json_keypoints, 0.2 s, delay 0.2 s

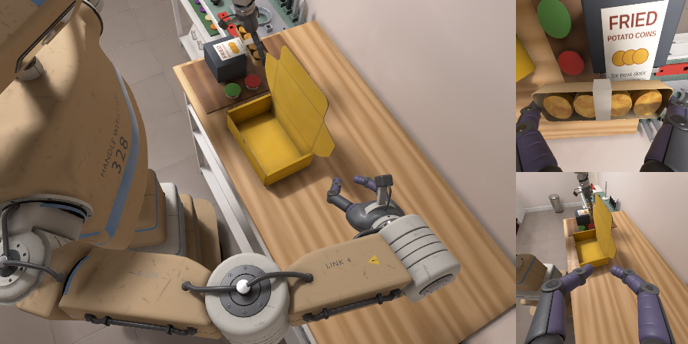R 526 -165 343, -1 82 -58, 100 0 -1, 25, tips 0 -21 146, 0 21 147. L 440 443 122, 21 6 -98, -26 97 1, 126, tips 0 92 134, 0 -91 135. Base. Camera 274 -405 936, 12 43 -90, 99 -15 6
{"right": {"points": [527.0, -263.4, 412.6, 503.4, -165.4, 343.7, 548.1, -165.3, 343.1], "thumb": [0.0, -20.7, 146.4], "index": [0.0, 20.6, 146.7]}, "left": {"points": [415.2, 435.4, 239.2, 421.4, 513.3, 122.5, 459.0, 372.2, 121.6], "thumb": [0.0, 92.0, 133.8], "index": [0.0, -91.0, 135.1]}, "base": [0.0, 0.0, 0.000]}

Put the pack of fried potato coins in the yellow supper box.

{"right": {"points": [526.9, -263.2, 412.3, 503.4, -165.3, 343.4, 548.2, -165.2, 342.8], "thumb": [0.0, -20.2, 145.8], "index": [0.0, 20.9, 146.8]}, "left": {"points": [357.2, 369.6, 238.9, 361.1, 446.6, 121.5, 402.2, 306.4, 121.8], "thumb": [0.0, 80.7, 140.2], "index": [0.0, -74.6, 143.0]}}
